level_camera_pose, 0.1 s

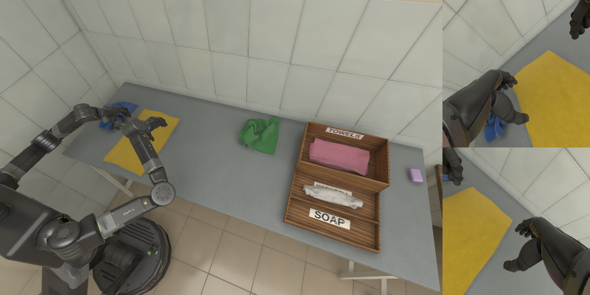R -406 865 664, 0 100 8, 29 -8 95, 77, tips 15 1 124, 21 93 126, 4 93 125, -13 93 122, -27 93 108. L -604 865 743, 7 100 5, -45 8 -89, 78, tips 15 0 124, 21 -93 125, 4 -93 125, -13 -94 122, -27 -94 107. Base. Camera 1010, -6 84 54, 100 7 0
R398716416500600508529492595077t500500500i500500500m500500500r500500500l500500500 L349716436507600505455508411078t500500500i500500500m500500500r500500500l500500500 B500500500

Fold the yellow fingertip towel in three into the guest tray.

R392717410498600504528497596079r500501500l500501499 L342717430505600502456503410078
